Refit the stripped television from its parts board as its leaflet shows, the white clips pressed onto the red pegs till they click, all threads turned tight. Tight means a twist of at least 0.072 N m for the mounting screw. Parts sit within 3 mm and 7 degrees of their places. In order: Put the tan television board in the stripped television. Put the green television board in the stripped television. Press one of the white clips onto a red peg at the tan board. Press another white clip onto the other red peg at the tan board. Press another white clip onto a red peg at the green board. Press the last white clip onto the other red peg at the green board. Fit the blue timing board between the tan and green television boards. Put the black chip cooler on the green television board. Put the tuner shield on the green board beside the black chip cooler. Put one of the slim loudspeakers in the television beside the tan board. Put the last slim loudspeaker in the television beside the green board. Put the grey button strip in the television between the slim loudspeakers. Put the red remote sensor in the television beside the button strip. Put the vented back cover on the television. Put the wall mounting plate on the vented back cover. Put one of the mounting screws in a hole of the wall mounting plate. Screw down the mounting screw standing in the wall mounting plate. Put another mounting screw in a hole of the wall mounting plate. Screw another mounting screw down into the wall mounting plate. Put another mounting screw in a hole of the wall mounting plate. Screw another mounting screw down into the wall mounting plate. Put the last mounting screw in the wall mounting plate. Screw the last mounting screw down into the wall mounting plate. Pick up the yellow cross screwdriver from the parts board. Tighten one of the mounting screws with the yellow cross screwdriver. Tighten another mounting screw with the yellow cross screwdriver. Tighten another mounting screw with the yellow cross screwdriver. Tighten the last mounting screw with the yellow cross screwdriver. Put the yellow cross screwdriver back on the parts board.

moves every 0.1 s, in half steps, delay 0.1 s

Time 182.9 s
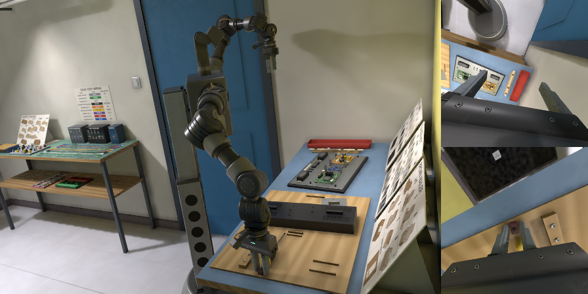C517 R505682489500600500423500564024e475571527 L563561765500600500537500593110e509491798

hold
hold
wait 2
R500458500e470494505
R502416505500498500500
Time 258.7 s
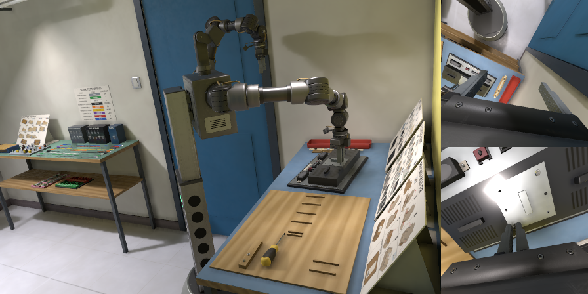C517 R619667654498600502570500572008e586569611 L551561778500600500524500597110e493491804

R500500500
hold
hold
hold
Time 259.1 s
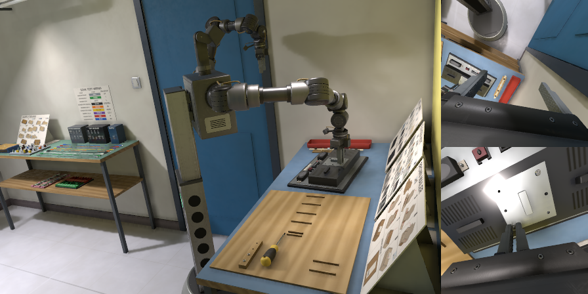C517 R619667654498600502570500572008e586570611 L551561778500600500524500597110e493491804

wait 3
R500502500
R500504500
R500504500
R500504500
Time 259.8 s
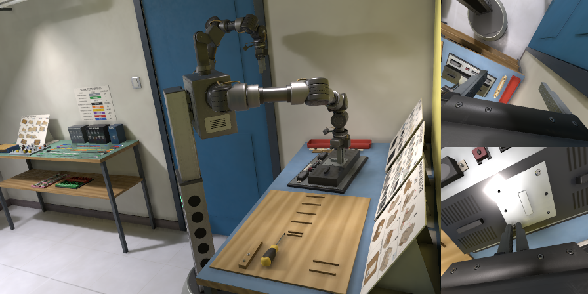C517 R619668654498600502570500572008e586570611 L551561778500600500524500597110e493491804

R500506500
R500506500
R500506500
hold
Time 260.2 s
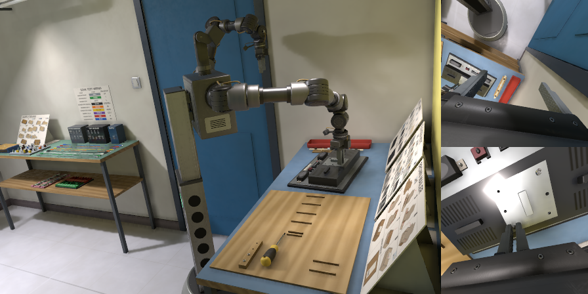C517 R619669654498600502570500572008e586571611 L551561778500600500524500597110e493491804

R500504500
R500504500
R500506500
hold
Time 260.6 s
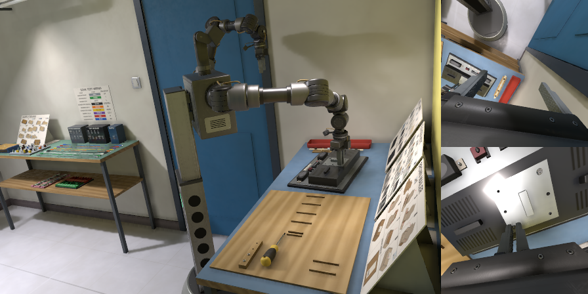C517 R619669654498600502570500572008e586571612 L551561778500600500524500597110e493491804

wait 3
R502506501
hold
R501506498
R499506497
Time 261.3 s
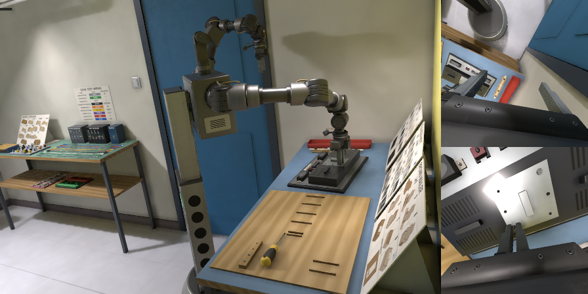C517 R619669654498600502570500572008e586571612 L551561778500600500524500597110e493491804

R498506499
hold
R497504501
hold
R498506504
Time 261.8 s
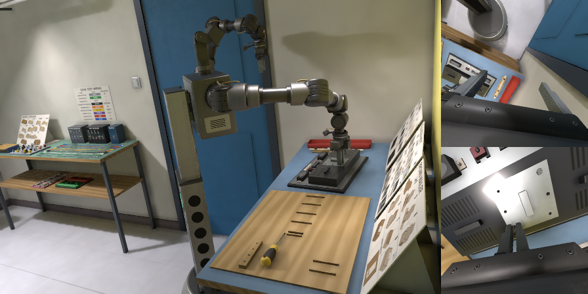C517 R619669654498600502570499572008e586571611 L551561778500600500524500597110e493491804

hold
hold
R501504503
R503506503
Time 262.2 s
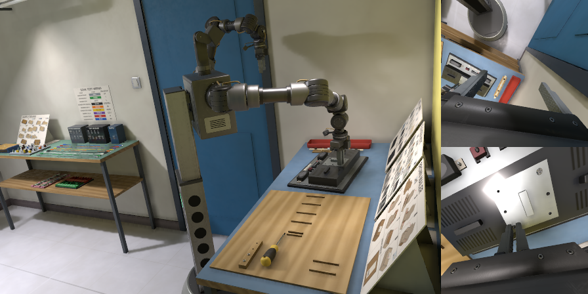C517 R619669654498600502570500572008e586571612 L551561778500600500524500597110e493491804

hold
R504506502
R504504500
hold
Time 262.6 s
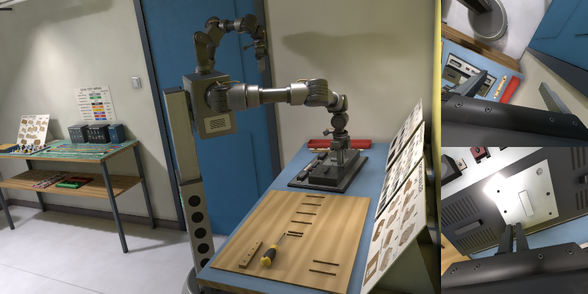C517 R619669654498600502570500572008e586571612 L551561778500600500524500597110e493491804

R505506498
R503506497
R502506494
hold
R502506496
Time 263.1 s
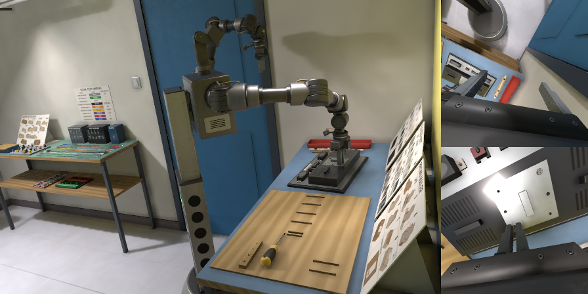C517 R619669654498600503570500572008e586571611 L551561778500600500524500597110e493491804

R500506496
R498506495
R496506494
R495506496
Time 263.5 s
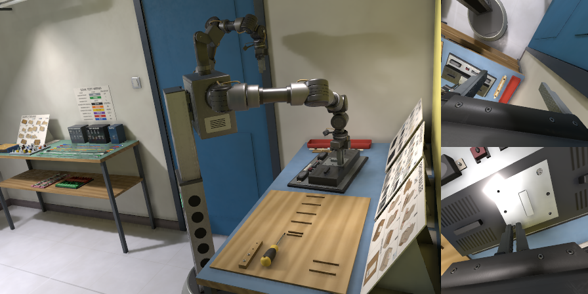C517 R619669654498600503570499572008e586571611 L551561778500600500524500597110e493491804

R494506498
R494506499
R492506499
R491506501
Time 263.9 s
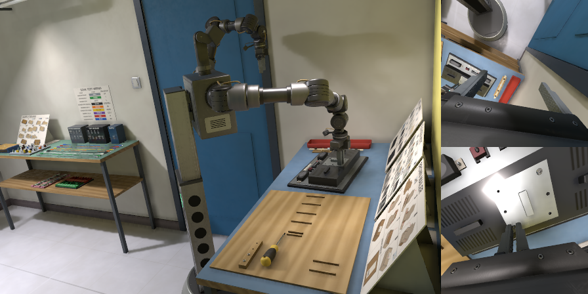C517 R619669654499600503570499572008e586571611 L551561778500600500524500597110e493491804

R492506503
R494506504
R493506506
hold
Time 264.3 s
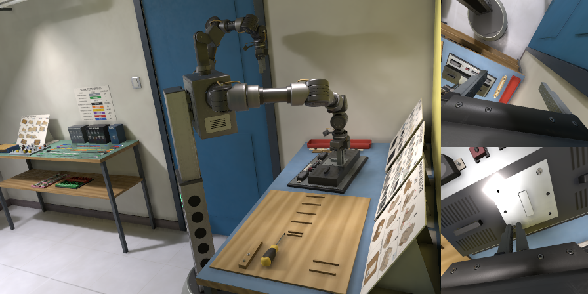C517 R619669654499600502570499571008e586571611 L551561778500600500524500597110e493491804

R495504507
R497506507
R499506506
R500504504
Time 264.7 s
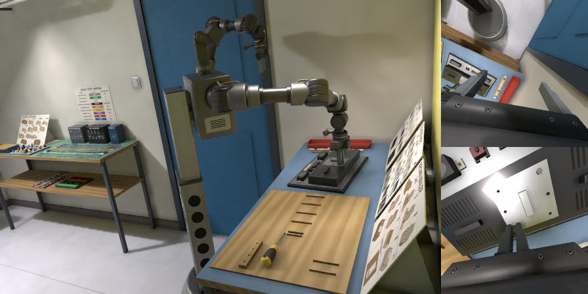C517 R619669654498600502570500571008e586571612 L551561778500600500524500597110e493491804

R501504503
R502506501
R501506498
hold
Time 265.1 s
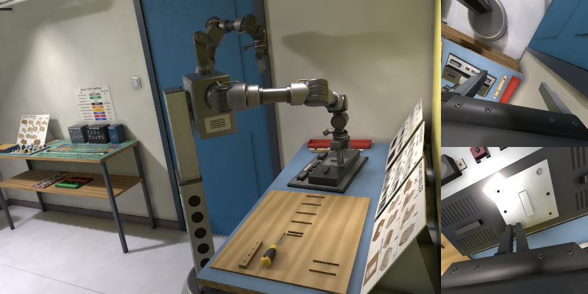C517 R619669654498600502570500572008e586571612 L551561778500600500524500597110e493491804

R503504499
R504506500
R503506497
R504506495
R505506493
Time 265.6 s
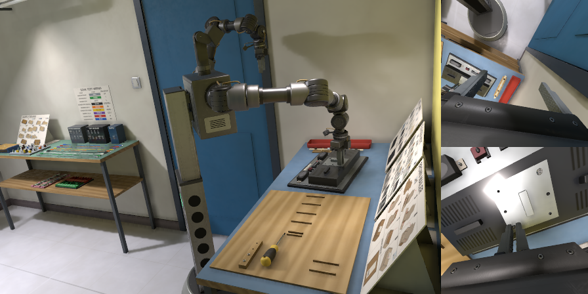C517 R619669654498600502570500572008e586571612 L551561778500600500524500597110e493491804

R506506492
R507506490
R505506487
R503502499500500500500
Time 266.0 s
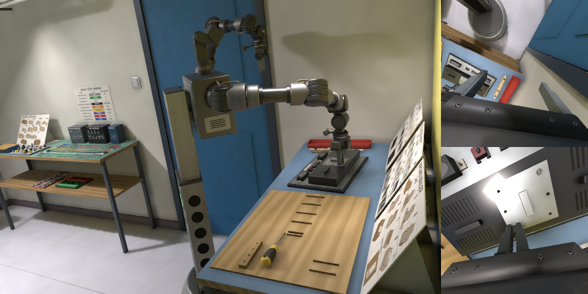C517 R619669654497600503569500572008e586571611 L551561778500600500524500597110e493491804

hold
hold
hold
hold
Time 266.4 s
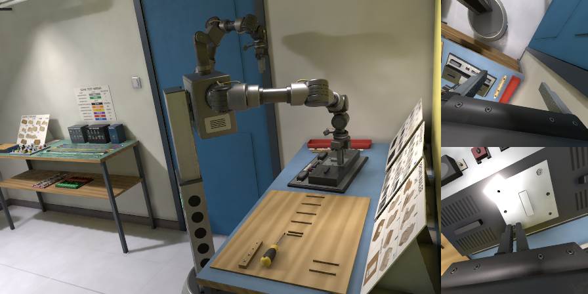C517 R619669654497600503569500572008e586571611 L551561778500600500524500597110e493491804

R502502496495524496500
R502504496492554494500
R501504498493586497500
R503504499496608498500
